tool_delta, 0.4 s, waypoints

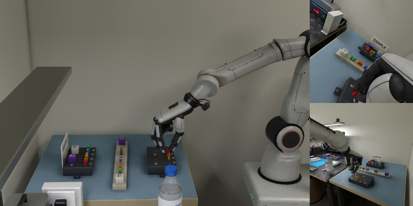R 55 636 1375, -3 100 0, -100 -3 0, 4, tips 21 53 177, 34 76 179, 8 79 177, -14 61 80, -31 60 72. Camera 734, 0 31 95, 100 -1 0

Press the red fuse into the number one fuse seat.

R501492518502500500496t502519494i497489495m500493496r500500500l501500500
